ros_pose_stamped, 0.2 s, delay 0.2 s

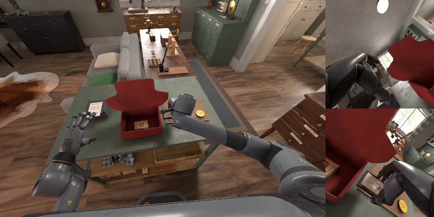R 540 -90 114, 3 2 -100, 100 5 3, 53, tips 16 8 124, 26 77 125, 6 78 125, -15 73 120. L 424 289 192, 82 -12 -56, -56 8 -83, 96, tips 17 13 122, 29 -106 123, 6 -107 125, -18 -107 121. Base. Head -4 50. Camera 126 -6 650, 64 -4 -77, -7 -100 0
right_pose: {position: {x: 0.5400, y: -0.0898, z: 0.1137}, orientation: {x: 0.687, y: 0.726, z: 0.016, w: 0.004}}
right_gripper: {position: 0.0528}
right_thumb: {thumb_x: 0.0162, thumb_y: 0.0084, thumb_z: 0.1236}
right_index: {index_x: 0.0263, index_y: 0.0775, index_z: 0.1245}
right_middle: {middle_x: 0.0056, middle_y: 0.0779, middle_z: 0.1245}
right_ring: {ring_x: -0.0149, ring_y: 0.0729, ring_z: 0.1204}
left_pose: {position: {x: 0.4238, y: 0.2889, z: 0.1923}, orientation: {x: -0.580, y: 0.668, z: -0.354, w: 0.304}}
left_gripper: {position: 0.0960}
left_thumb: {thumb_x: 0.0169, thumb_y: 0.0126, thumb_z: 0.1220}
left_index: {index_x: 0.0291, index_y: -0.1060, index_z: 0.1235}
left_middle: {middle_x: 0.0056, middle_y: -0.1069, middle_z: 0.1246}
left_ring: {ring_x: -0.0180, ring_y: -0.1070, ring_z: 0.1210}
base: {forward: 0.0000, left: 0.0000, turn_left: 0.000}
head: {pan: -0.070, tilt: 0.873}

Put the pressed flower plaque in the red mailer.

right_pose: {position: {x: 0.5248, y: 0.0036, z: 0.1154}, orientation: {x: 0.677, y: 0.736, z: 0.011, w: -0.001}}
right_gripper: {position: 0.0379}
right_thumb: {thumb_x: 0.0176, thumb_y: 0.0261, thumb_z: 0.1225}
right_index: {index_x: 0.0253, index_y: 0.0677, index_z: 0.1229}
right_middle: {middle_x: 0.0056, middle_y: 0.0723, middle_z: 0.1234}
right_ring: {ring_x: -0.0151, ring_y: 0.0716, ring_z: 0.1201}
left_pose: {position: {x: 0.4241, y: 0.2892, z: 0.1921}, orientation: {x: -0.580, y: 0.668, z: -0.354, w: 0.304}}
left_thumb: {thumb_x: 0.0168, thumb_y: 0.0126, thumb_z: 0.1220}
base: {forward: -0.0001, left: 0.0000, turn_left: 0.000}
